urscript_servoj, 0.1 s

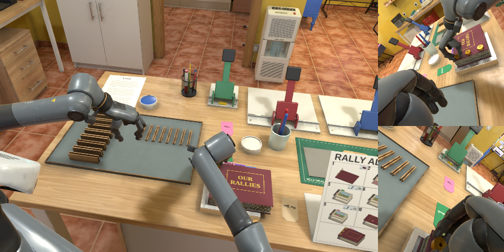R joints 55 42 -51 97 44 -72 45, 666 -84 92, -2 0 -100, 97 24 -2, 16, tips 17 30 123, 25 63 125, 6 63 124, -13 41 58. L joints 47 83 -29 131 88 -67 20, 516 172 225, 1 1 -100, -76 65 0, 37, tips 16 -20 123, 26 -74 125, 6 -73 124, -13 -40 66. Torso joints 555. Base. Camera 12 -329 870, 66 37 -65, 50 -86 3
servoj([0.9553, 0.7410, -0.8854, 1.6950, 0.7680, -1.2609, 0.7935]) # right
rq_move(211) # right
set_thumb([0.017, 0.030, 0.123]) # right
set_index([0.025, 0.063, 0.125]) # right
set_middle([0.006, 0.063, 0.124]) # right
set_ring([-0.013, 0.041, 0.058]) # right
servoj([0.8235, 1.4524, -0.5090, 2.2779, 1.5333, -1.1607, 0.3438]) # left
rq_move(157) # left
set_thumb([0.016, -0.020, 0.123]) # left
set_index([0.026, -0.074, 0.125]) # left
set_middle([0.006, -0.073, 0.124]) # left
set_ring([-0.013, -0.040, 0.066]) # left
set_torso([0.555])
set_base([0.000, 0.000, 0.0000])

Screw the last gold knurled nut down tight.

servoj([0.9929, 0.6121, -0.9256, 1.6316, 0.5489, -1.5477, 1.2653]) # right
rq_move(250) # right
set_thumb([0.019, 0.044, 0.119]) # right
set_index([0.024, 0.054, 0.122]) # right
set_middle([0.006, 0.056, 0.122]) # right
set_ring([-0.013, 0.042, 0.056]) # right
servoj([0.8220, 1.4534, -0.5084, 2.2784, 1.5335, -1.1594, 0.3433]) # left
set_thumb([0.017, -0.020, 0.123]) # left
set_index([0.026, -0.073, 0.125]) # left
set_middle([0.006, -0.073, 0.125]) # left
set_ring([-0.013, -0.041, 0.066]) # left
set_base([0.000, 0.000, 0.0005])
